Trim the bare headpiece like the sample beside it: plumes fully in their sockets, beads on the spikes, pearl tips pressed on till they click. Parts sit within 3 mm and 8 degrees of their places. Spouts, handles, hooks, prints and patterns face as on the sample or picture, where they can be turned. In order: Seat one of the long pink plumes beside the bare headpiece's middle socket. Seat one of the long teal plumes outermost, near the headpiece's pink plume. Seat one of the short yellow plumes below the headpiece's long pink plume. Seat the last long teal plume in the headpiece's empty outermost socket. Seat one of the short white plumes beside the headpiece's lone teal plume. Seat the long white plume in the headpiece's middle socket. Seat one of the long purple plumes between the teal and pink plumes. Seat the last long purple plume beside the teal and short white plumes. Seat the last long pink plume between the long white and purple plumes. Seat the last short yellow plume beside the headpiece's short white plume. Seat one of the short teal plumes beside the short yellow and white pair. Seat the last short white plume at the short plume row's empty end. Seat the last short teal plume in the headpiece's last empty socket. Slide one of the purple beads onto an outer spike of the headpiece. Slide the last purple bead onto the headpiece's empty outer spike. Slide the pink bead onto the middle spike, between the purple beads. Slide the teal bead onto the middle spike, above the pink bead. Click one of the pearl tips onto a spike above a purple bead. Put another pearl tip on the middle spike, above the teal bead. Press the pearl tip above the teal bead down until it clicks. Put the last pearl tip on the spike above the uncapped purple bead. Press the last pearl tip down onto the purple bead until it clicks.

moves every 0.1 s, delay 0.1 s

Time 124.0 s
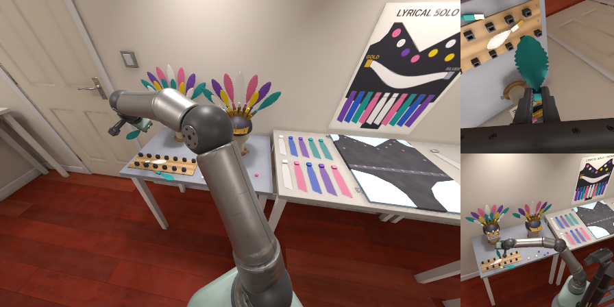C540 R401588404470575560418448524012e490538315 E473540

R535476505496526515500
R536478504497526515500
R537479505497527515500
R537481505498526516500
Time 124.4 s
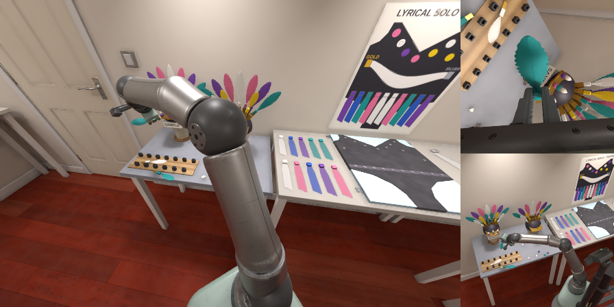C540 R419577407480573566452434558012e497531306 E473540

R538483504499526516500
R539483503499526516500
R539484504500526517500
R541487504500525517500
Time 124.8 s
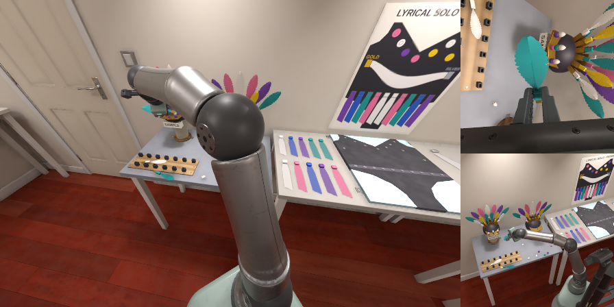C540 R435569409489570570496429570012e503528299 E473540

R541487503501525517500
R543489504502525518500
R544491504503524518500
R545492505503524518500
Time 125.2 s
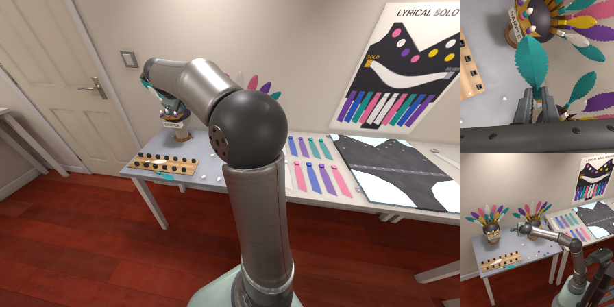C540 R452564410497567574536432564012e507525294 E473540

R546494505504524519500
R548497507505524519500
R549499509505524519500
R551503513505523519500
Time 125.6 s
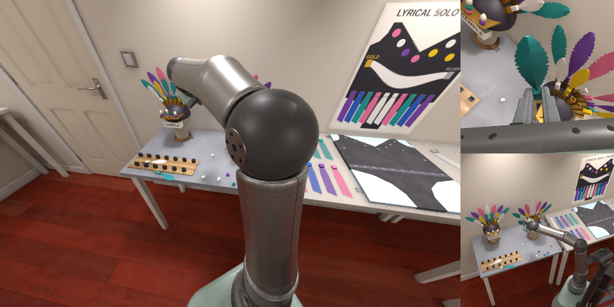C540 R475561414507563578577447535012e514523288 E473540

R551507518506522519500
R548511525507521518500
R541514532507519516500
R531515536506516514500
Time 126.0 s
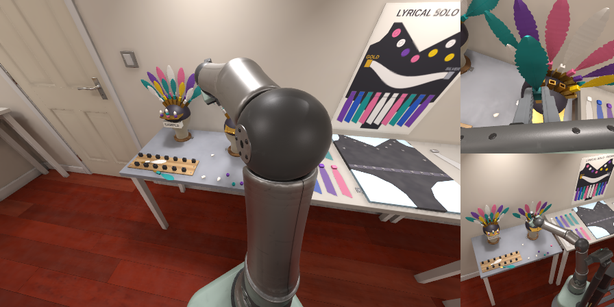C540 R497565423516559579596471503012e514524292 E473540

R522513536506512511500
R513509527504508507500
R505505515502504504500
R501502506
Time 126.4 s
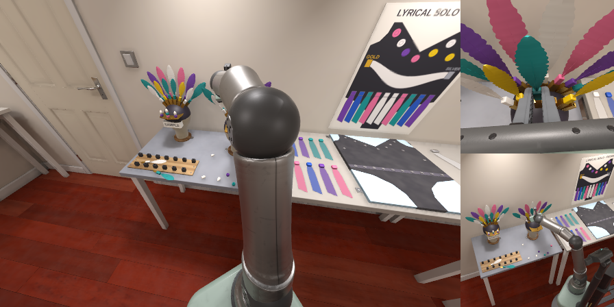C540 R505570436520556580598485486012e512527301 E473540

hold
hold
hold
hold
R500502500500500501500
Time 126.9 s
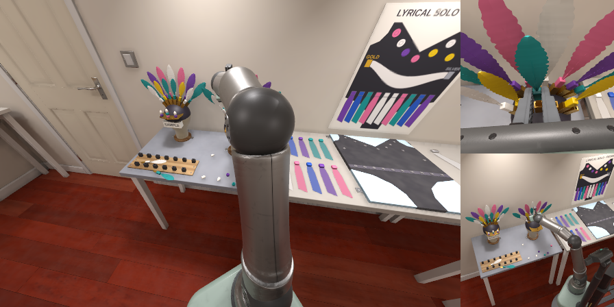C540 R505571437520556580598486485012e511527302 E473540

R500505500
R501508500
R501508499
R501507499
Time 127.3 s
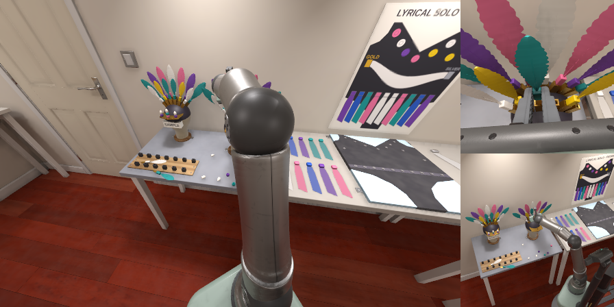C540 R505574437520556580598487485012e511527302 E473540

R500505500
R500504500
hold
hold
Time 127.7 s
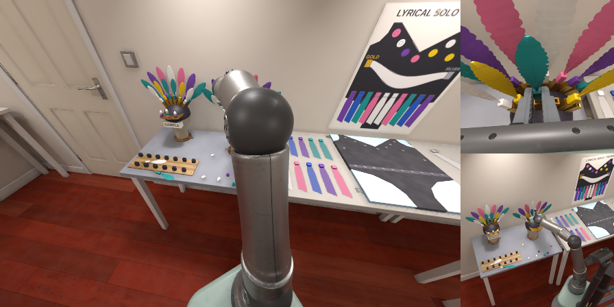C540 R505574437520556581598487485012e511527302 E473540

R501506500
R501509500
R501512500e503501503
R502515500
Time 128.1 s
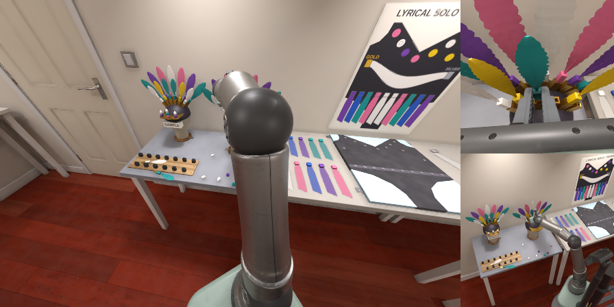C540 R506576437520555581598487485012e511527303 E473540

R502515500
R501513500
R501510500
hold
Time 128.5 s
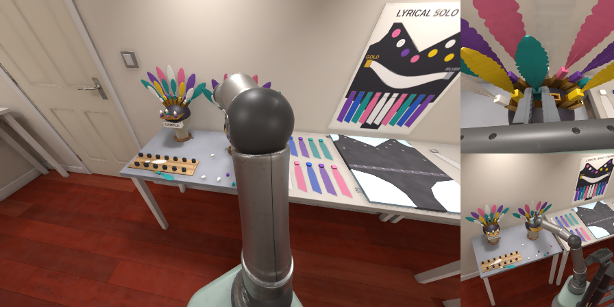C540 R506578437520554582598487485012e511527303 E473540

hold
R501508501
R500505500
R500503500
R500501500499500500510
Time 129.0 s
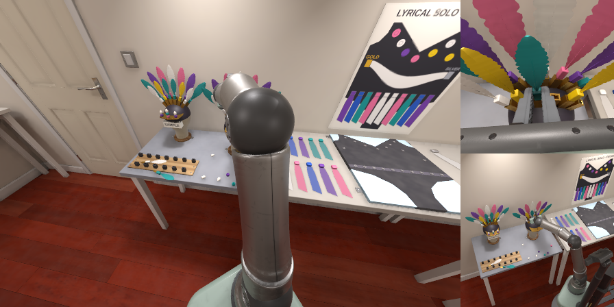C540 R506578437520555581598487485012e511527303 E473540

R500500499499500500507
hold
hold
R500499500
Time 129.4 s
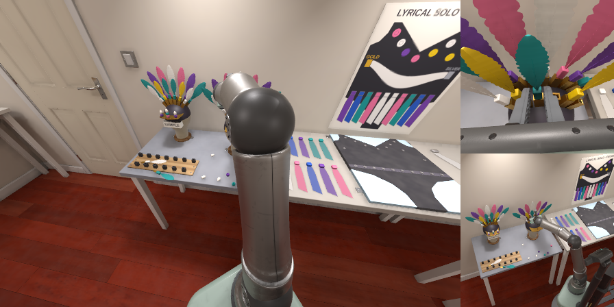C540 R506578437520556581598487485019e511527303 E473540

R499497496
R497493491
R493488483500500502500
R488486478499501503500
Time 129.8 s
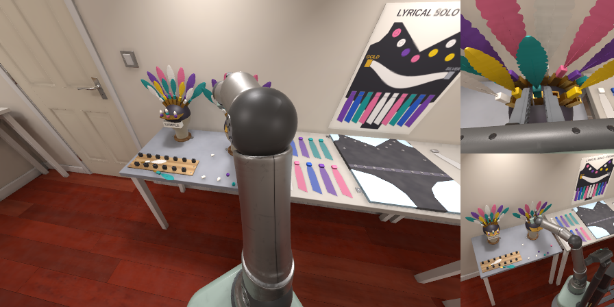C540 R505576434520556581598488485019e512526299 E473540

R481490483498501506500
R473500492497501509500
R463511501496502514500
R452519505494503519500
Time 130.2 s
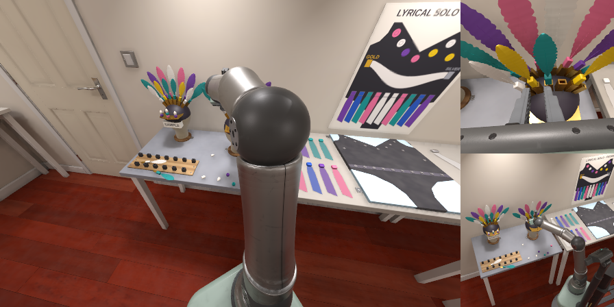C540 R495574428514560578599498483019e512525297 E473540

R447525506492505523500
R446527504490506525500
R447528502488507526500
R449529499487507526500
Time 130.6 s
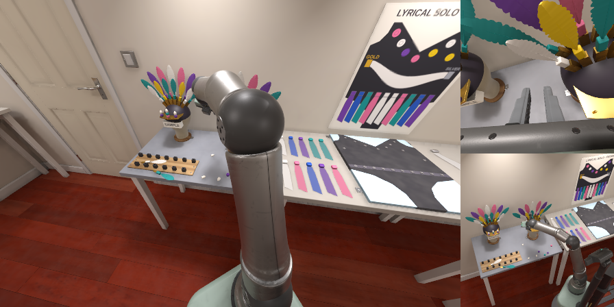C540 R475583430499571570593526475019e507529305 E473540

R451528497486508526500
R453528495484509525500
R454528493482509524500
R455527491481509523500
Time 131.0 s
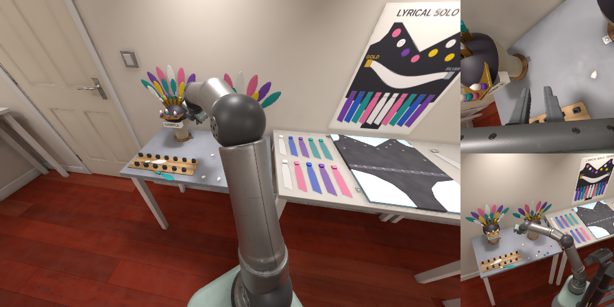C540 R450597428475582552570552452019e503536318 E473540

R455527489480510521500
R456528489479510520500
R455529488478510519500
R456530487477510518500
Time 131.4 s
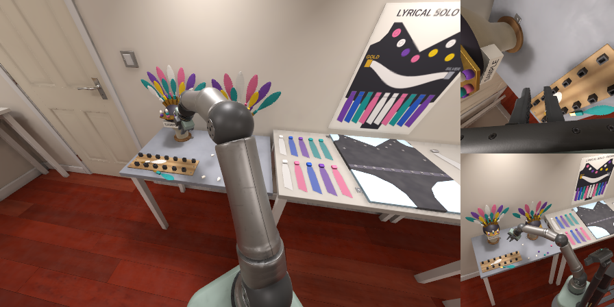C540 R431610423455584531544551426019e499544329 E473540

R454532485476509516500
R455533485475508514500
R454534485476508512500
R456535487478507510500
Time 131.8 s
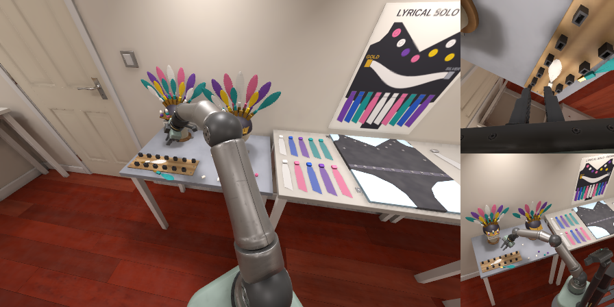C540 R413622417441580510525530408019e495553337 E473540

R460533489481505508500e485537522
R467530492485504505500e487534518
R478521495491503503500e490523510
R487512497496501502500
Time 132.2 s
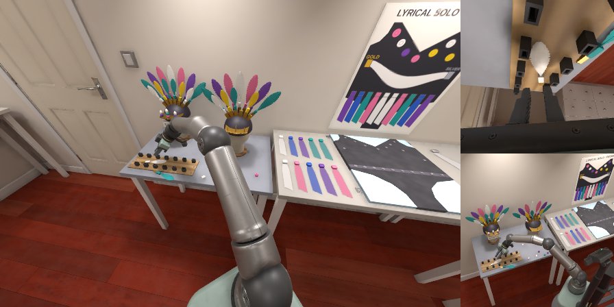C540 R395636412432573494514504401019e488569347 E473540

R495504499499501501500
hold
R500500500500500500500
hold
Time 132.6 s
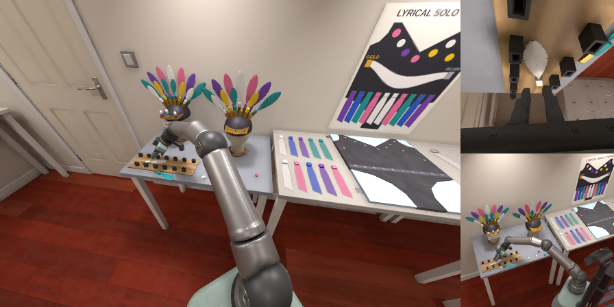C540 R392639412431572492512500401019e486572348 E473540

hold
R498502499500499501500
R495506499
R492510499500499501500
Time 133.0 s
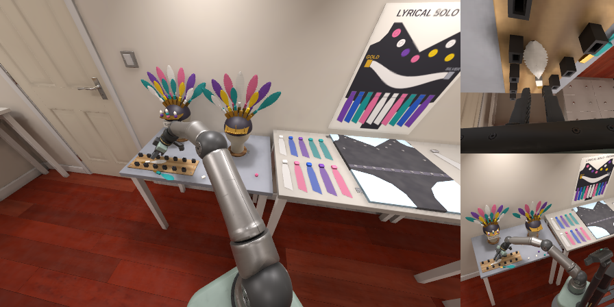C540 R391640412430571491513500401019e485574348 E473540

R489512498500499501500
R489513498499499501500
R489511498
R492509499
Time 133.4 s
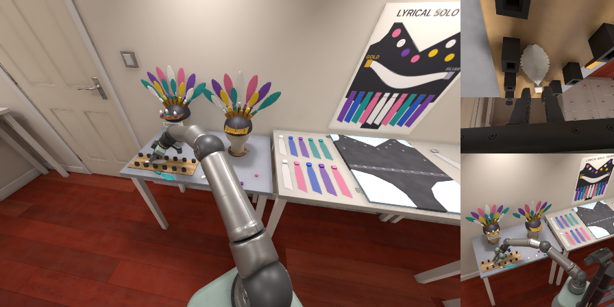C540 R387645411430570489514500401019e482579349 E473540

R494506499
R497503500
hold
hold
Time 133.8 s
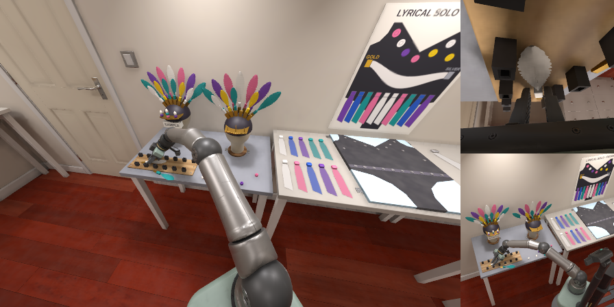C540 R385648410430570489514500401019e481581350 E473540

R500500500500500500481
hold
hold
hold
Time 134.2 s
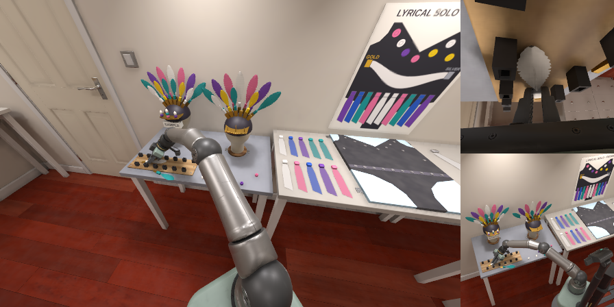C540 R385648410430570489514500401012e481581350 E473540

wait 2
R500494500
R500487500
R502476500502500500500
R506467502503499500500
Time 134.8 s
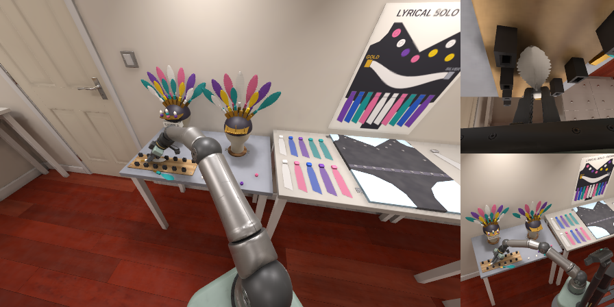C540 R385642410429570490514501401012e482578348 E473540

R517462505506499499500
R528463508509499499500
R538464509511498499500
R545468511513497498500
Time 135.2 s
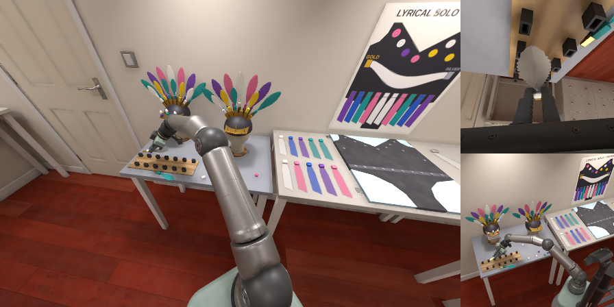C540 R394627413430571497516511402012e487568345 E473540

R550471511515497498500
R552473510517497497500
R553475509518497496500
R553476507518497495500
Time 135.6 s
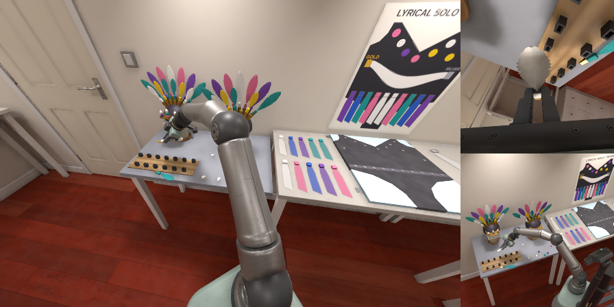C540 R419614418433573514522537410012e504548335 E473540

R555478507518496494500
R555479507519496493500
R555479506519496492500
R556479504519496492500
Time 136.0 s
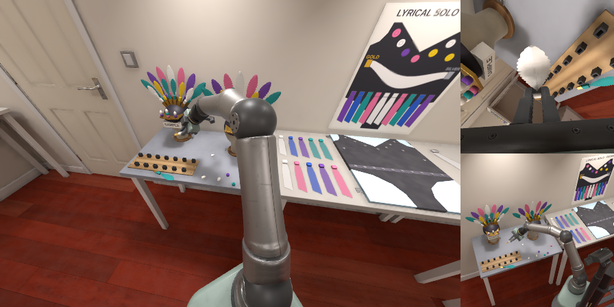C540 R443604421439573531532559425012e516537324 E473540

R556480504519497491500
R557481504519497490500
R557481503519497489500
R557481502518497488500
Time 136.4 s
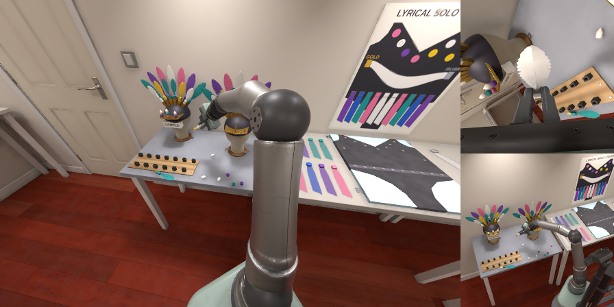C540 R469595423447569550544572447012e524530310 E473540

R557481501517497488500
R557482501516497488500
R558483501515498488500
R558483500514499488500
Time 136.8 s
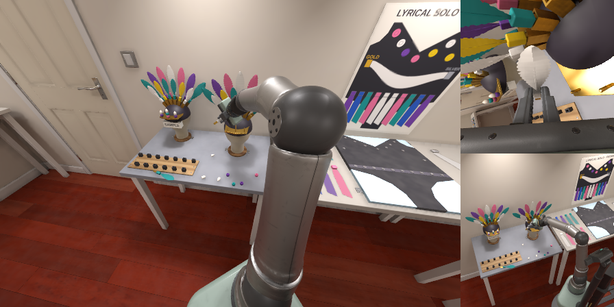C540 R494587424457563564559574467012e528526299 E473540

R558483500513499488500
R557484501512499488500
R556485504511499489500
R552487507509499490500e513501498
